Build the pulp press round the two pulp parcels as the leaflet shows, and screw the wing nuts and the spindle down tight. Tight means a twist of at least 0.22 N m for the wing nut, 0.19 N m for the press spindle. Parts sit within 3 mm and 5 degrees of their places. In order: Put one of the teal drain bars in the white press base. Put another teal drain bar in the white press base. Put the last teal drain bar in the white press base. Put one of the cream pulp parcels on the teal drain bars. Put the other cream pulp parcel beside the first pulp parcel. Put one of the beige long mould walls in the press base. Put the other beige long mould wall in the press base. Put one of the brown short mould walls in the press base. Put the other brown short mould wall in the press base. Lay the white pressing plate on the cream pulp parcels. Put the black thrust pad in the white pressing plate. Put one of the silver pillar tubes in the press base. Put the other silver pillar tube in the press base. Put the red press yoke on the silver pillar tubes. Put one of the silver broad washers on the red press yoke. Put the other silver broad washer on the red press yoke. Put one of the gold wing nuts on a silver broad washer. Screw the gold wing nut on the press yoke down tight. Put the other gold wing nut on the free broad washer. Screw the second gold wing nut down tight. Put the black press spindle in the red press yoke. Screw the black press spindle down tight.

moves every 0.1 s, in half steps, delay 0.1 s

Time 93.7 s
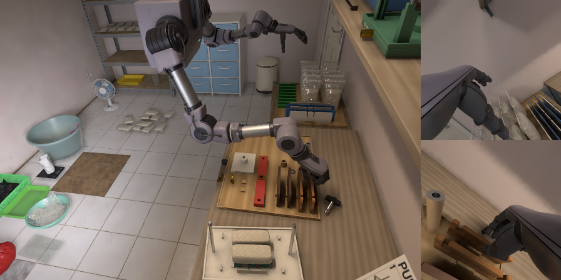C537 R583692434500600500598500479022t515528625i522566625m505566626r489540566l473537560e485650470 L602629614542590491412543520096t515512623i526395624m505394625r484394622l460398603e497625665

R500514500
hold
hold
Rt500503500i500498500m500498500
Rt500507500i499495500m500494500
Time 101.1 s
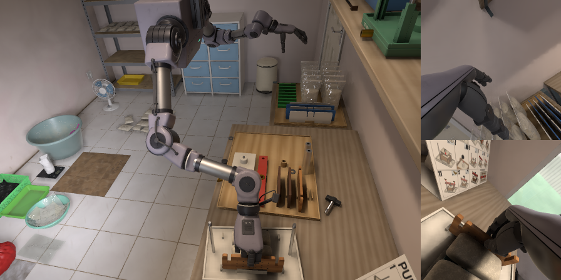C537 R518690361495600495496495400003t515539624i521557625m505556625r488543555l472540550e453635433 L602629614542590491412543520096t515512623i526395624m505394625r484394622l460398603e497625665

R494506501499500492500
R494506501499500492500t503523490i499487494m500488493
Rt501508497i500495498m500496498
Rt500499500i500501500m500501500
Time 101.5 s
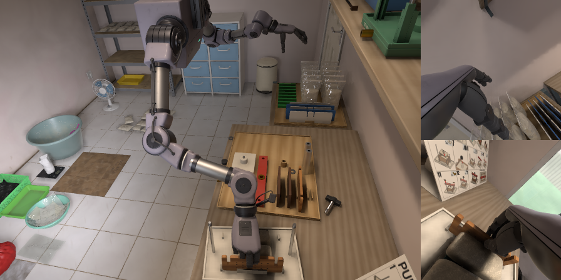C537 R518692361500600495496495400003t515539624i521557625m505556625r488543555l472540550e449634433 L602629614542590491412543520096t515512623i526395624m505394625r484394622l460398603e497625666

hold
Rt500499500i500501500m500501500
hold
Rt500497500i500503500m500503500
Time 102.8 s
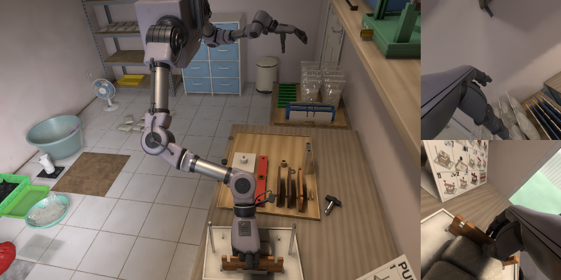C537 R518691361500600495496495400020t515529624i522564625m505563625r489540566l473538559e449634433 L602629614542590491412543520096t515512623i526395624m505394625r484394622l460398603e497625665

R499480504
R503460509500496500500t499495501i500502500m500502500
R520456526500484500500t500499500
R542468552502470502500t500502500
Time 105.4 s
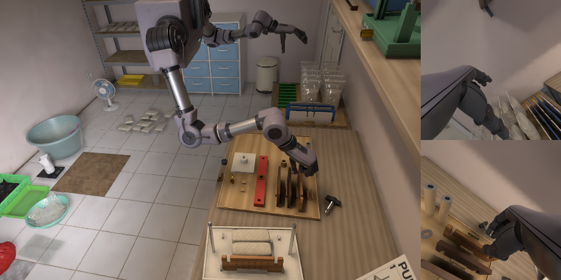C537 R571679434500600500598500478022t515529625i522566625m505565626r489540566l473538560e474652466 L602629614542590491412543520096t515512623i526395624m505394625r484394622l460398603e497625665

R509544510502498500500
R508558514
R509558510
R505550507
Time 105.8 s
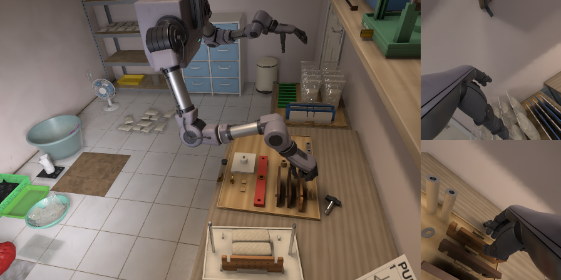C537 R572688436500600501598500479022t515529625i522566625m505565626r489540566l473538560e474652468 L602629614542590491412543520096t515512623i526395624m505394625r484394622l460398603e497625665

R502538502
R500520500
R500508500
hold
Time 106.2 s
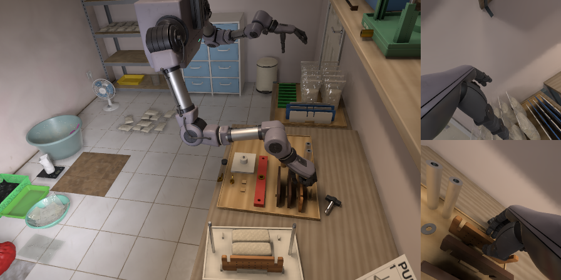C537 R573695436500600501598500479022t515529625i522566625m505565626r489540566l473538560e475653471 L602629614542590491412543520096t515512623i526395624m505394625r484394622l460398603e497625665

Rt500503500i500498500m500498500
Rt500506500i500495500m500495500
Rm500495500
Rt500506500i500495500m500494500
Rt500505500i500495500m500494500
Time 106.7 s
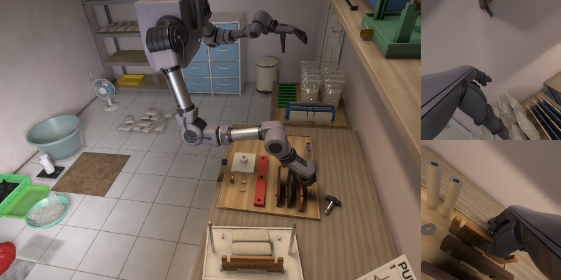C537 R573695436500600501598500479013t515533625i522562625m505561626r489540566l473538560e475653471 L602629614542590491412543520096t515512623i526395624m505394625r484394622l460398603e497625665

Rt500501500i500499500m500499500
Rt501510497i500495499m500495498r500500499l500500499
Rt502519492i499492496m500492495r500500497l500500497
Rt503522491i499490496m500490495
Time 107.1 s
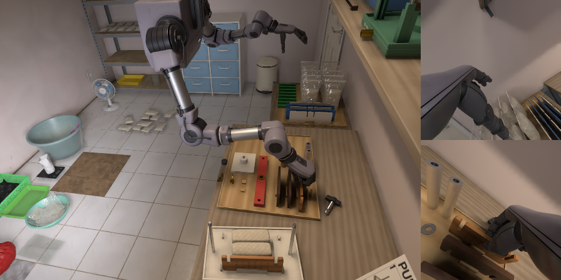C537 R573695436500600501598500479007t515536625i521559625m505558626r489540566l473538559e475653471 L602629614542590491412543520096t515512623i526395624m505394625r484394622l460398603e497625665

R500500500t502518492r500500497
Rt503521491i499489496m500488494r500500497l500500498
Rt503523490i499488495l500500498
Rt503524489i499487495m500487493r500500497l500500498
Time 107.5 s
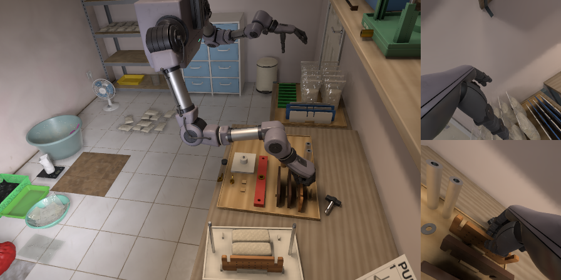C537 R573695436500600501598500479004t515539624i521558625m505557625r489540562l473538556e475653471 L602629614542590491412543520096t515512623i526395624m505394625r484394622l460398603e497625665

R500496500t504527488i499486495m500486493r500501497l500500498
R500480500t504530486i499485494m500485492l500501498
R499460496500502500500t505530485i499484493m500484492r500501498l500501498
R495446481500512500500r500501498l500501498
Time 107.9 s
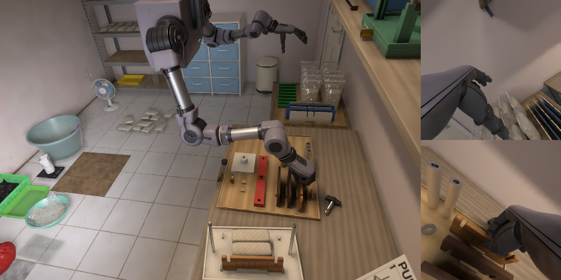C537 R573694436500600501598500479003t515539624i521557625m505557625r488541558l473538554e475653471 L602629614542590491412543520096t515512623i526395624m505394625r484394622l460398603e497625665

R492438462500526502500l500501498
R486438441500544502500r500501499
R477442423500558500500
R463456419500562500500
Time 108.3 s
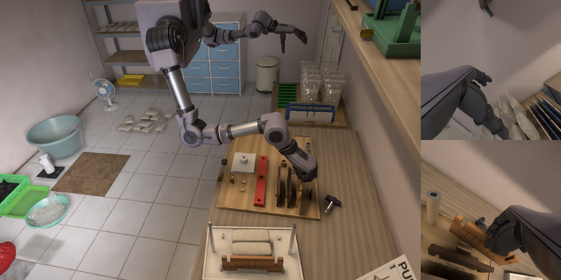C537 R571681429500600501592501461003t515539624i521557625m505557625r488542556l472539551e475651466 L602629614542590491412543520096t515512623i526395624m505394625r484394622l460398603e497625666

R447470418500564502500
R432484422498566502500
R421494428498564502500
R410500432500562500500
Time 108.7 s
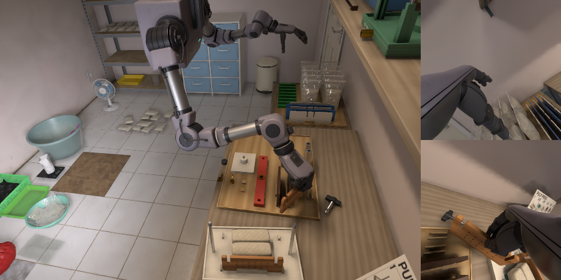C537 R561674412500600501565501424003t515539624i521557625m505557625r488542556l472539551e471649457 L602629614542590491412543520096t515512623i526395624m505394625r484394622l460398603e497625666

R405500437500560500500
R398500442500556502500
R397500448500552502500
R402502455500546502500
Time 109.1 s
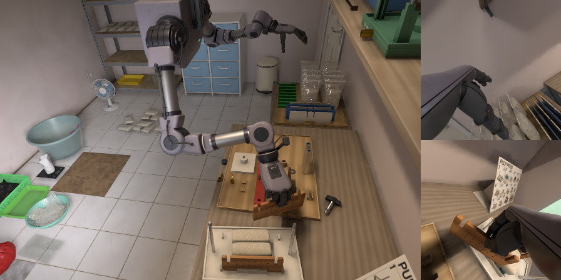C537 R541674398501600501526501403003t515539624i521557625m505557625r488542556l472539551e458645446 L602629614542590491412543520096t515512623i526395624m505394625r484394622l460398603e497625666

R413500463500540502500
R437500475500528502500
R462500485500518502500
R479500492
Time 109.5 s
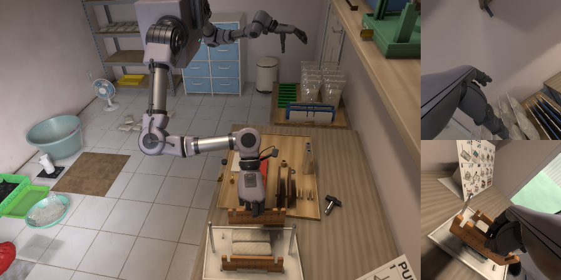C537 R524674390500600500497500400003t515539624i521557625m505557625r488542556l472539551e444636436 L602629614541591491412543520096t515512623i526395624m505394625r484394622l460398603e497625666

R490498496500504500500
R494500499
R498500500500502500500
hold
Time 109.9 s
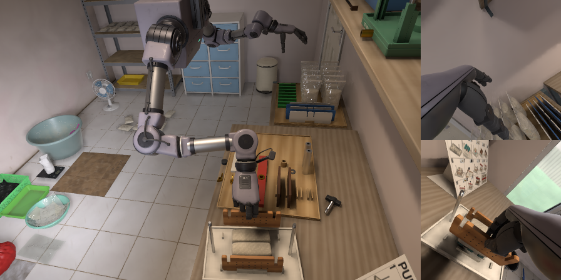C537 R520674389500600500492500400003t515539624i521557625m505557625r488542556l472539551e442633434 L602629614542590491412543520096t515512623i526395624m505394625r484394622l460398603e497625666

R500498498
hold
hold
R500500500
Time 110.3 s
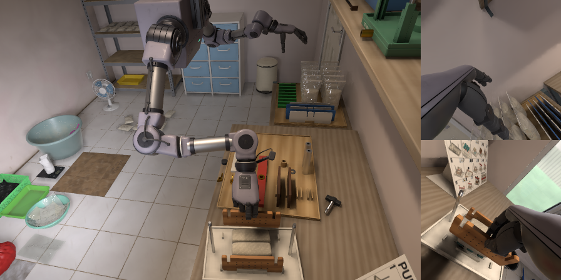C537 R520674388500600500492500400003t515539624i521557625m505557625r488542556l472539551e442633434 L602629614542590491412543520096t515512623i526395624m505394625r484394622l460398603e497625665

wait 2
R499506506496496499500
R496516510492494499500
R496532510494494499500
R497542504
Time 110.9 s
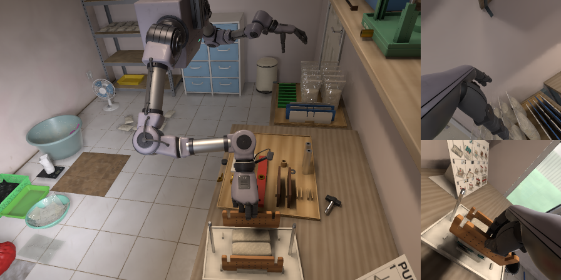C537 R520677390501600497495497400003t515539624i521557625m505557625r488542556l472539551e441635436 L602629614542590491412543520096t515512623i526395624m505394625r484394622l460398603e497625665

R500542500
R500536498
R500528498
R498522498
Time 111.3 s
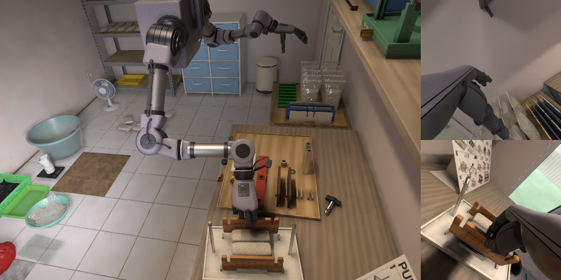C537 R520685390501600497496497400003t515539624i521557625m505557625r488542556l472539551e441639441 L602629614542590491412543520096t515512623i526395624m505394625r484394622l460398603e497625665

R500516498
R500512500500500502500
R502512500499500506500
R504510501501502508500
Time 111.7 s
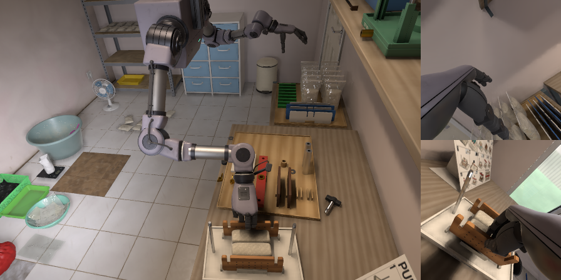C537 R520688389499600497496497400003t515539624i521557625m505557625r488542556l472539551e442641443 L602629614542590491412543520096t515512623i526395624m505394625r484394622l460398603e497625665

R506508501501502508500
R504506501
R504504501
R504502499
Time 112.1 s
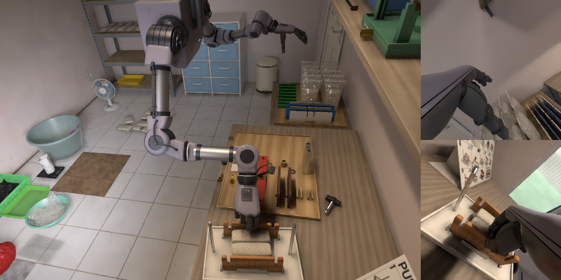C537 R520690389495600497495497400003t515539624i521557625m505557625r488542556l472539551e447643446 L602629614542590491412543520096t515512623i526395624m505394625r484394622l460398603e497625665

R502504498499500496500
R498506502499500494500
R494506501499498492500
R494506499499500492500t503522490i499487495m500488494l500501500
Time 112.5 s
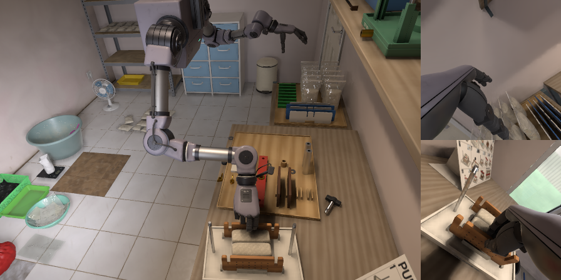C537 R520691389498600496495496400003t515539624i521557625m505557625r488542556l472539551e446643446 L602629614542590491412543520096t515512623i526395624m505394625r484394622l460398603e497625665

R496502499501500496500t501508497i500496498m500496498
Rt500499500i500501500m500501500l500499500
Rl500499500
Ri500501500m500501500
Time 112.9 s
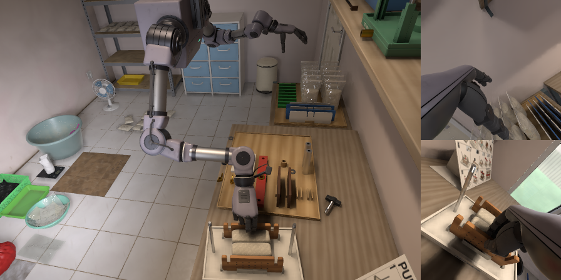C537 R520691389501600496495496400006t515537624i521559625m505558625r488542556l472539551e443642445 L602629614542590491412543520096t515512623i526395624m505394625r484394622l460398603e497625666

Rt500500499i500501500m500501500
Rt500498500i500503500m500503500
Rt500493500i501506500m500505500r500499503l500499502
Rr500499505l500499505
Ri500502500m500502500r500498506l500500506
Rr500499506l500499505
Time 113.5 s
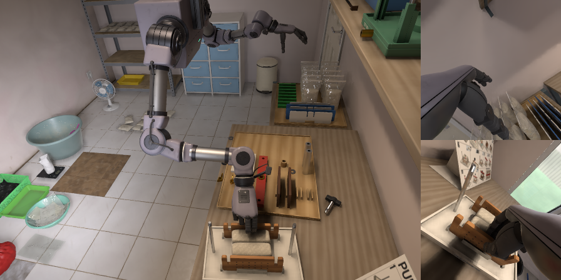C537 R520692389501600496495496400017t515532624i522564625m505563625r488541559l473538553e443642445 L602629614542590491412543520096t515512623i526395624m505394625r484394622l460398603e497625665

Rr500499505l500499504
hold
hold
R500480500
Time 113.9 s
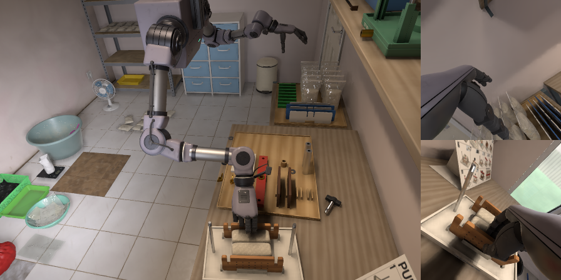C537 R520692389501600496495496400019t515530624i522564625m505563625r489540565l473537559e443642445 L602629614542590491412543520096t515512623i526395624m505394625r484394622l460398603e497625665

R502462502500498500500t500498501i500501501m500502500
R518458515500482500500
R535466534500464500500i500501500
R550478551502450502500
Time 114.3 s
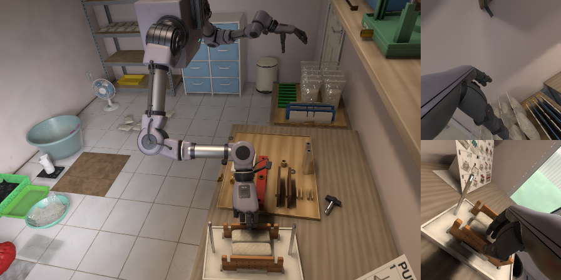C537 R521685390501600496501496400021t514528625i522565626m505565625r489540566l473537559e442640443 L602629613542590491412543520096t515512623i526395624m505394625r484394622l460398603e497625666

R559488559502442502500
R567492562502436500500
R564494564502436500500
R563492561502438500500
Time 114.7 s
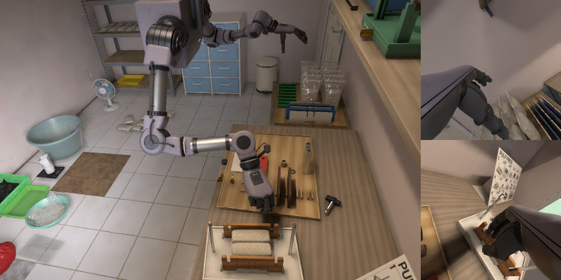C537 R533682403501600497540497409022t514528625i522565625m505565625r489540566l473537559e443644447 L602629614542590491412543520096t515512623i526395624m505394625r484394622l460398603e497625665

R567492562502436500500
R565494562502438500500
R565492562502438500500
R563492559502438500500
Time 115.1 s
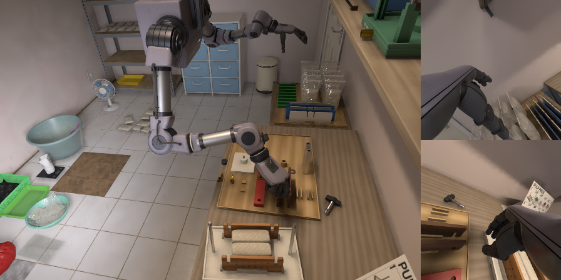C537 R546681416500600498577499436022t514528625i522565625m505565625r489540566l473537559e449648453 L602629614542590491412543520096t515512623i526395624m505394625r484394622l460398603e497625665

R558494554502442500500
R544496542502456500500
R530496529502470500500
R513498516502486502500
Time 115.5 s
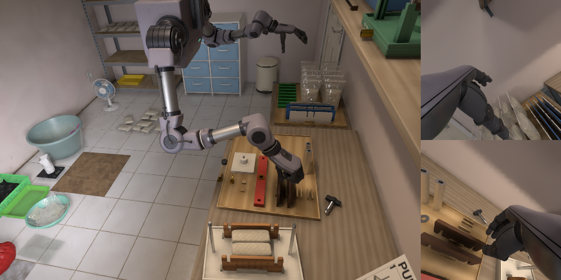C537 R558679428500600499596499472022t514528625i522565625m505565625r489540566l473537559e459650457 L602629614542590491412543520096t515512623i526395624m505394625r484394622l460398603e497625665

R505500505502494500500
hold
hold
R500500500
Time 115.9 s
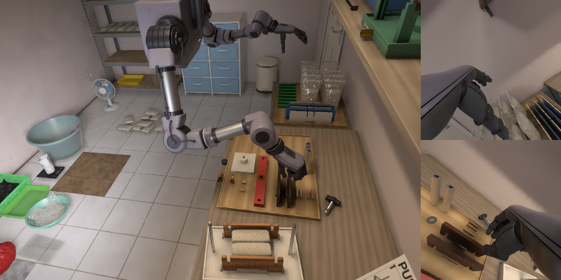C537 R560679430500600500598500479022t514528625i522565625m505565625r489540566l473537559e461650457 L602629614542590491412543520096t515512623i526395624m505394625r484394622l460398603e497625665

hold
hold
hold
R503522507
R506544511
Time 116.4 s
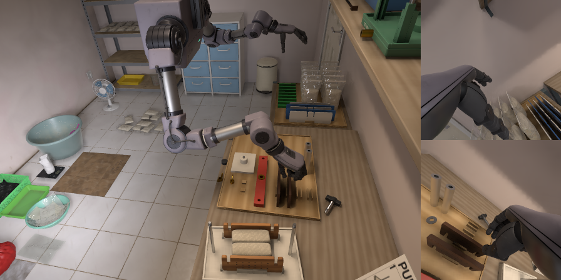C537 R560679430500600500598500479022t514528625i522565625m505565625r489540566l473537559e461650457 L602629614542590491412543520096t515512623i526395624m505394625r484394622l460398603e497625665

R508558514
R508556512
R505550507
R501538504
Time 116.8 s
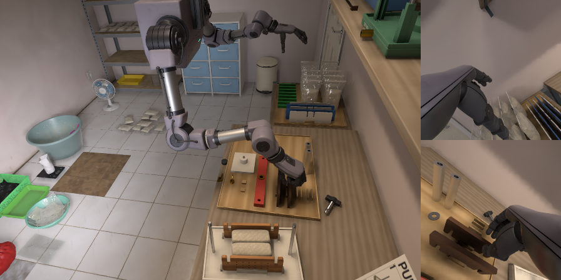C537 R562691432500600500598500479022t514528625i522565625m505565625r489540566l473537559e462652463 L602629614542590491412543520096t515512623i526395624m505394625r484394622l460398603e497625665

R500522500
R500508500
hold
Rt501504500i500499500m500498500
Rt501507500i500496500m500495500
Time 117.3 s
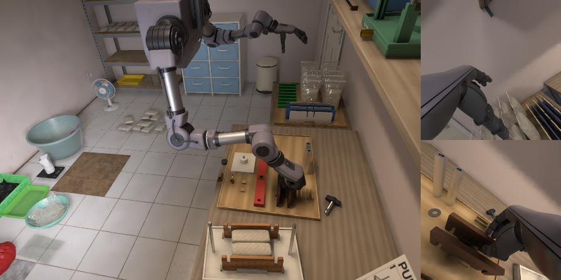C537 R562695433500600500598500479022t514528625i522565625m505565625r489540566l473537559e462653466 L602629614542590491412543520096t515512623i526395624m505394625r484394622l460398603e497625665

Rm500495500
Rt500506500i500496500m500495500
Rt500504500i500495500m500495500
Rm500496500
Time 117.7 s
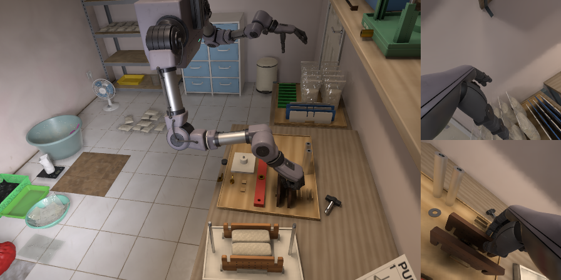C537 R562695433500600500598500479011t515535625i522561625m505560625r489540566l473537559e462653466 L602629614542590491412543520096t515512623i526395624m505394625r484394622l460398603e497625665

Rt500502499i500500499m500499499
Rt501513495i500496498m500495497r500500499l500501499
Rt502523491i499492497m500491495r500500497l500500497
Rt503525489i499489496m500488494
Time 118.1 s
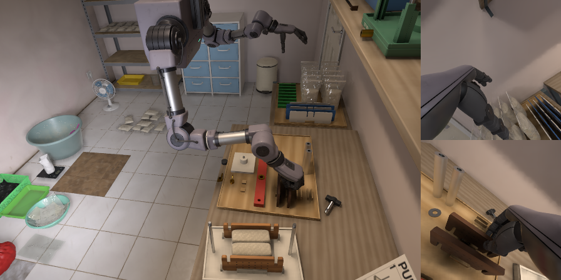C537 R562695433500600500598500479006t515537624i522559624m505558625r489540566l473537559e462653466 L602629614542590491412543520096t515512623i526395624m505394625r484394622l460398603e497625665

Rt504528487i499486495m500486493r500500497l500500498
R500500498t504526488i499487495r500500497l500500498
Rt503525488l500500498
R500496500t504527487i499486495m500486493r500500497l500500498
R500480500t504529486i499485494m500485492r500501497l500500498
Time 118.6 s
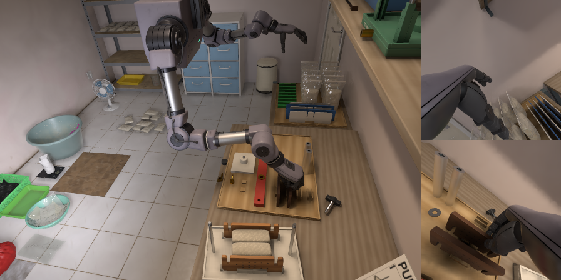C537 R562695433500600500598500479003t515540624i521558625m505558625r489540561l473537555e462653465 L602629614542590491412543520096t515512623i526395624m505394625r484394622l460398603e497625665

R498460498m500484492l500501498
R494444485t505530485r500501498l500501498
R487436469r500501498l500501498
R478430448500498502500i499485493m500485492
